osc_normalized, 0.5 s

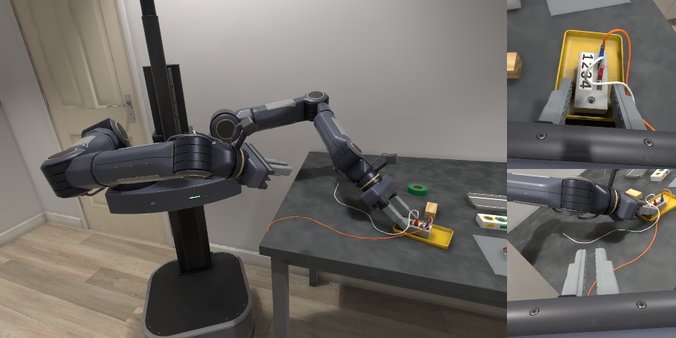R 477 285 201, -32 88 -35, 93 22 -28, 9. L 528 601 27, 64 45 -62, 58 -82 1, 42. Camera 1039 102 445, -91 18 -38, 22 97 -6

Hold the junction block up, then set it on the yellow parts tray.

[0.000, 0.000, 0.000, 0.000, 0.000, 0.000, 0.83, -0.237, -0.170, 0.411, 0.000, 0.000, 0.000, 0.23]
